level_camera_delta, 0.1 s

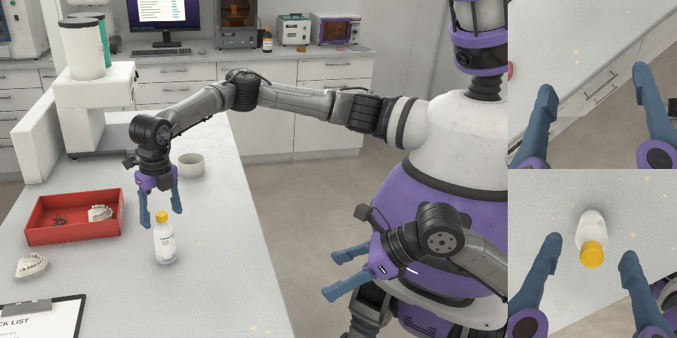R -215 552 816, 0 100 1, 73 0 69, 70. L 155 544 602, -71 67 23, 31 1 95, 90. Camera 687, 0 47 88, 100 0 0

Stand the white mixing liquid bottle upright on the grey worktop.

R500493500 L500500500
